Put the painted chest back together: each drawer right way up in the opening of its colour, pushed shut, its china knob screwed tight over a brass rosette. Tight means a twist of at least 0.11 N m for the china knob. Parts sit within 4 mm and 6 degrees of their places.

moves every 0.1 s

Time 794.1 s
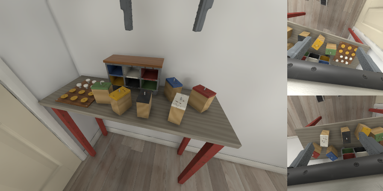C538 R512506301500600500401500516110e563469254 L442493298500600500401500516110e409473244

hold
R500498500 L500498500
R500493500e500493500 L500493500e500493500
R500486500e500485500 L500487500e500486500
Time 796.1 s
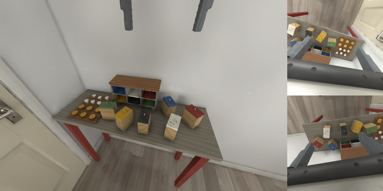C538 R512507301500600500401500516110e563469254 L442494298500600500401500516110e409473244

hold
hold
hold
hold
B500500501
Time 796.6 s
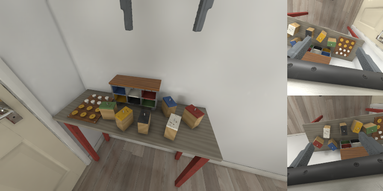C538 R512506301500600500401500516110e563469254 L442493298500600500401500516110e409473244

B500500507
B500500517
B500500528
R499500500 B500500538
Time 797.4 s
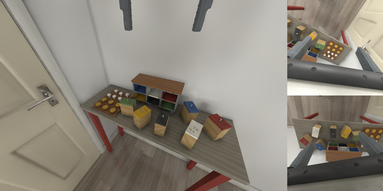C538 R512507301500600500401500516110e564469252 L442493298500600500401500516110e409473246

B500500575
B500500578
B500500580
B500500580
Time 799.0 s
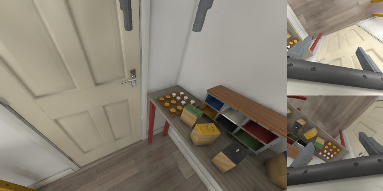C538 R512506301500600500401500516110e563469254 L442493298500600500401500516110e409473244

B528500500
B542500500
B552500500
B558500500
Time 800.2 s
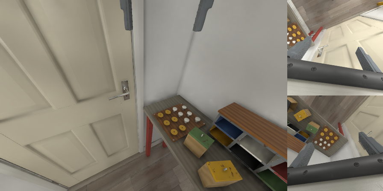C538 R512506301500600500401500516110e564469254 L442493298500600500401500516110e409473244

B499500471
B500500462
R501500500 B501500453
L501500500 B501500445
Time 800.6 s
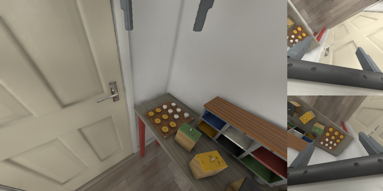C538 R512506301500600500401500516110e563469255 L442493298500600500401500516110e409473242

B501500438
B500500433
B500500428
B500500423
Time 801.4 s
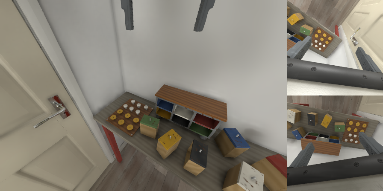C538 R512506301500600500401500516110e563469256 L443493298500600500401500516110e408473242

B500500421
B500500424
B500500428
B500500433
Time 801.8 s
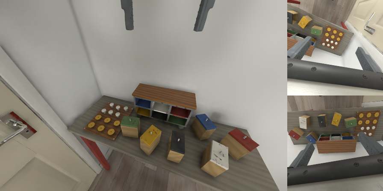C538 R512506301500600500401500516110e563469255 L443493298500600500401500516110e409473242

B500500440
R499500500 B500500447
L499500499 B500500455
B500500464
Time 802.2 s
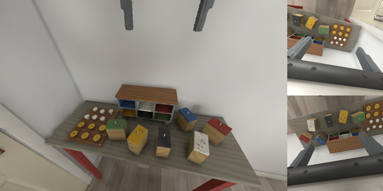C538 R512506301500600500401500516110e563469255 L443493298500600500401500516110e409473243

B500500473
L499500500 B500500482
R499500500 B500500492
L499500500
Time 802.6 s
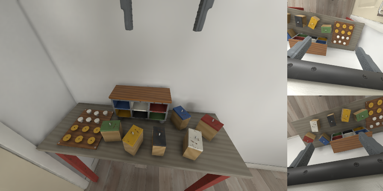C538 R512506301500600500401500516110e563469254 L443493298500600500401500516110e409473244

hold
hold
hold
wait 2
L500501500501499498500
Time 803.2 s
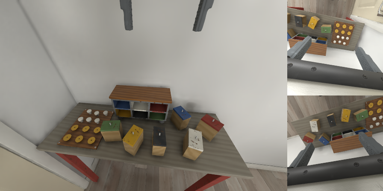C538 R512506301500600500401500516110e563469254 L442493298500600500401500516110e409473244

L499501500501497496500
L498501501502496493500e494503493
L499502502503495490500
L499502501503494487500e490507488
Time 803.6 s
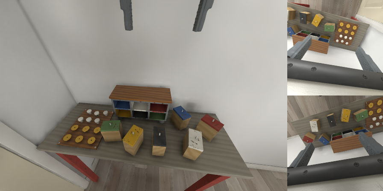C538 R512507301500600500401500516110e563469254 L442494299510599503401509511110e406475242

L499502502503492485500
L499501503503490482500e486511485
L500500504503489479500e484513483
L500498505503489476500e482516483
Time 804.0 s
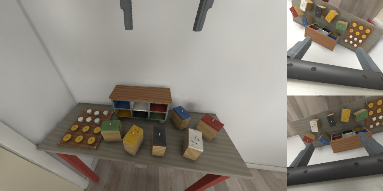C538 R512506301500600500401500516110e563469254 L442495300535593511406535498110e400479235

L500496506503488473500e481520484
L500494508502487470500e480524484
L499490509501486468500e479527486
L498487511499486465500e479529487
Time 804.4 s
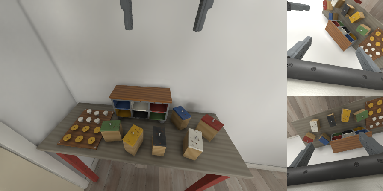C538 R512506301500600500401500516110e563469254 L442492303568570523432572484110e391489229

L497485513497487462500e480531490
L495483515494487460500e481533493
L492481517492488459500e482535496
L489481519489490458500
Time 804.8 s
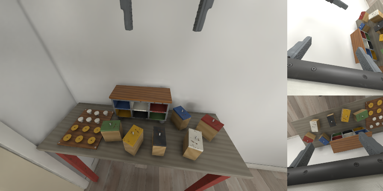C538 R512506301500600500401500516110e563469254 L440484309590524535488594468110e383503226

L487483522486492457500
L486487525483494457500e487535509
L487492529480496458500e489534513
L491497532477499460500e491532519
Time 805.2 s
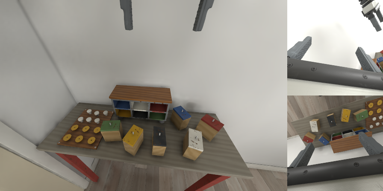C538 R512506301500600500401500516110e563469254 L434478320586476544547571448110e377519229

L496504535474501462500e493529521
L502511537471503465500e495526523
L510518537469506468500e497522527
L519524536468507471500e498518527
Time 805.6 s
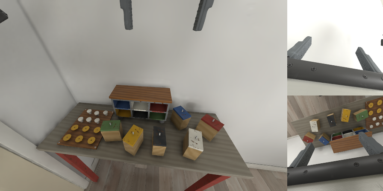C538 R512506301500600500401500516110e563469254 L435483335569455556567512427110e375530239

L529530533466508476500e500512528
L537535529465508481500e502507528
L542539523465508485500e504503527
L545543516466509489500e505501526
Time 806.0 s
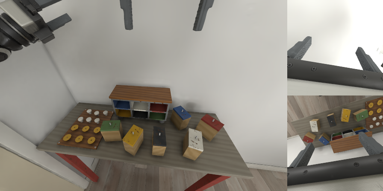C538 R512506301500600500401500516110e563469254 L447495347564464568555460427110e376534252

L546545509467508492500e506500526
Re501500500 L545546502468506496500e506494523
L544548495469506500500e508490520
L543550490468506502500e508486520
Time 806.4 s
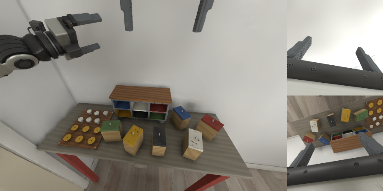C538 R512507301500600500401500516110e564469254 L468515350570493571542423451110e379533261

L539551486469505505500e508485519
L528544484475503506500e507487514
L520539483479502506500e506489511
L514534483481501507500e505490509
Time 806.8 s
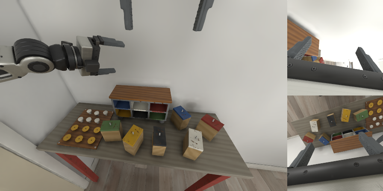C538 R512506301500600500401500516110e563469254 L481534343573526564546413482110e381527267

L510530484484500507500e506489508
L507525486487500506500e505489506
L504520488489500505500e505491505
L502515491492499505500
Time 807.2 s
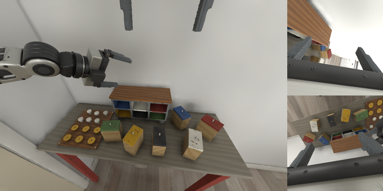C538 R512506301500600500401500516110e563469254 L484546337569545556554416501110e383523270

L501510494495500503500
L501505497
L500502499499500501500
L500500500
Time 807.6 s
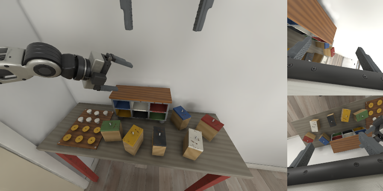C538 R512506301500600500401500516110e564469254 L484549335568550554557418505110e384522271

hold
hold
L501505498497498500500
L502512494492496501500
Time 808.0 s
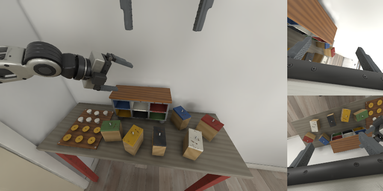C538 R512506301500600500401500516110e564469254 L485549335567551554557418507110e384522271

L504523488484493503500
L506532484477489505500e513485517
L507539480473487507500e520481523
L507542478472486509500
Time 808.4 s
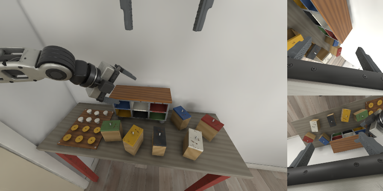C538 R512506301500600500401500516110e564469254 L486560330558567547558426534110e389516278

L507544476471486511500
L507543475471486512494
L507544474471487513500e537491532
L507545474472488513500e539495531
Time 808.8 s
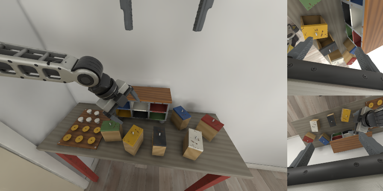C538 R512506301500600500401500516110e563469254 L490581318534592518556464575104e403511291

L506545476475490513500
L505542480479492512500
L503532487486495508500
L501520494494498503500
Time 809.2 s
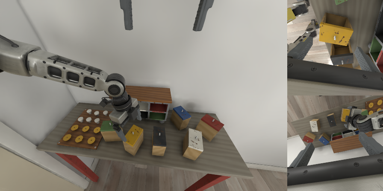C538 R512506301500600500401500516110e563469254 L492597310518598493550497587104e417515302

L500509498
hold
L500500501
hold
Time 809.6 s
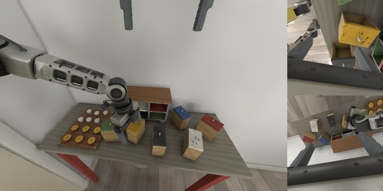C538 R512506301500600500401500516110e563469254 L492601309517598491549500587104e418516303

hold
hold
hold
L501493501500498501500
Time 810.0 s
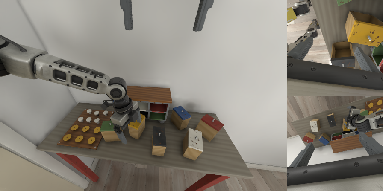C538 R512506301500600500401500516110e563469254 L492601309518598491549499587104e418516303

L501486503500494501500
L502485508500484502500e502487497
L502489512501474503500e506485498
L502493515501468503500e508486499
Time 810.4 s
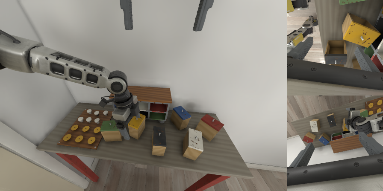C538 R512506301500600500401500516110e563469254 L493595312516599495528500596104e419512302

L502496516501465502500e507488499
L503498516501464501500e509490500
L503499516502465500468e509493501
L503500517502465499500e505503503
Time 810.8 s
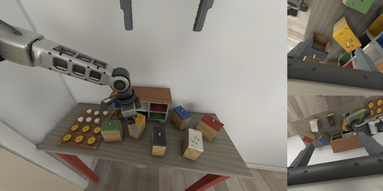C538 R512506301500600500401500516110e563469254 L494594319514599505476498597093e423508302

L502501516502464498500e504504503
L502502516502464498500
L503503517503465497500
L503506516503466496500e506505504
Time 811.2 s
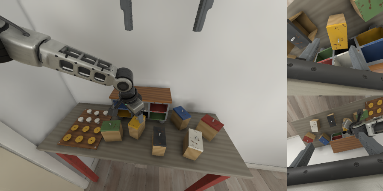C538 R512507301500600500401500516110e563469254 L495595326512598516431497572072e426508303

L502508513502469495500e502512505
L501512509501479496500
L500514505501489498500
L500510502
